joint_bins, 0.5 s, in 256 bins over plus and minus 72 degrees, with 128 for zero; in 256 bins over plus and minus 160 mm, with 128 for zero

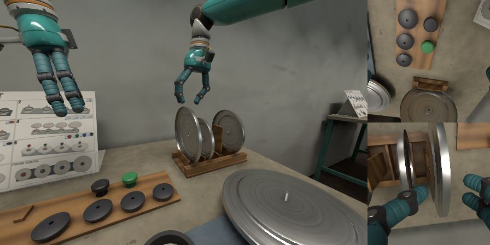R joints 109 59 -90 67 113 -86 -59, 582 -248 232, -1 9 -100, 2 100 9, 38, tips 0 -9 145, 12 46 147, -12 46 146. L joints 100 44 -65 78 -80 90 64, 541 59 236, 1 -20 -98, 99 13 -1, 126, tips 0 75 145, 12 -74 147, -12 -74 147. Torso joints 469. Base. Head -24 14. Camera 193 -38 262, 89 -39 -24, -40 -92 0

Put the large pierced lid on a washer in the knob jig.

120 127 128 129 124 135 126 77 128 128 128 128 128 128 128 128 128 128 128 128 128 128 128 128 255 128 128 128 128 128 128 128 128 128 128 128 128 128 128 128
